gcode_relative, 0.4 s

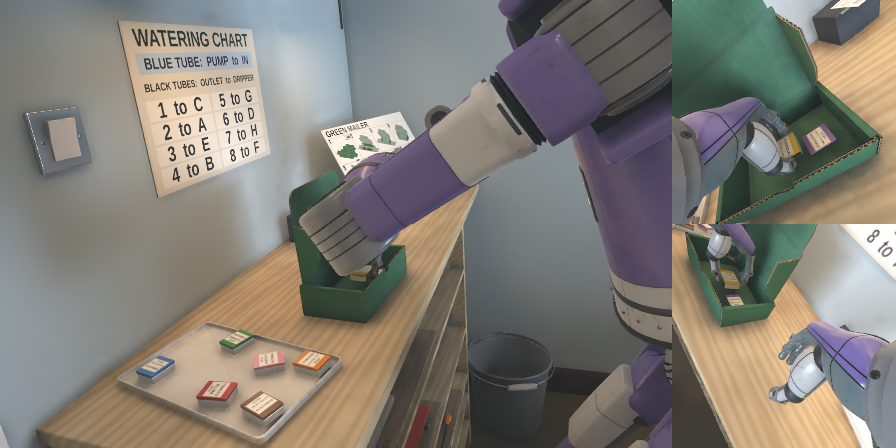R 390 -378 905, -8 -4 -100, 86 50 -9, 46, tips 15 16 125, 24 77 125, 6 77 125, -10 41 66. L 426 -126 865, -1 0 -100, -100 6 1, 30, tips 15 -24 124, 24 -69 125, 6 -70 125, -10 -43 56. Base. Camera 100 700 1241, 39 -87 -30, -92 -38 -11

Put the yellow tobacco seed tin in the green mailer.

T1 G91 G1 X0.0 Y0.0 Z0.0 A0.0 B0.0 C0.0 S46.1
T2 G91 G1 X0.9 Y-0.5 Z-18.2 A0.0 B0.0 C0.0 S15.8
